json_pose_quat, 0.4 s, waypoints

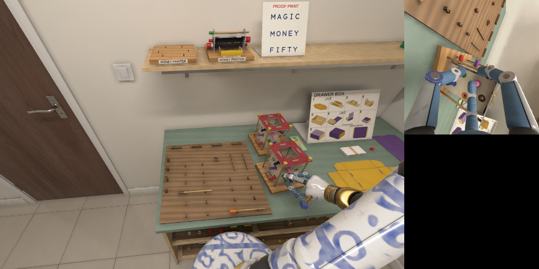R 410 -224 934, 71 44 -55, 64 -7 77, 27, tips 0 -21 147, 18 11 147, -19 12 147. Base. Head -2 43. Camera 22 149 1563, 73 -2 -68, -3 -100 0
{"arm": {"position": [0.410, -0.224, 0.934], "rotation": [0.142, 0.576, 0.665, 0.452], "gripper": 0.027, "thumb": [0.000, -0.021, 0.147], "index": [0.018, 0.011, 0.147], "middle": [-0.019, 0.012, 0.147]}, "base": [0.000, 0.000, 0.000], "head": [-0.029, 0.753]}

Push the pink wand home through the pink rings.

{"arm": {"position": [0.411, -0.225, 0.934], "rotation": [0.141, 0.575, 0.668, 0.451], "gripper": 0.030, "thumb": [0.000, -0.023, 0.147], "index": [0.020, 0.012, 0.147], "middle": [-0.023, 0.014, 0.147]}, "head": [-0.030, 0.753]}
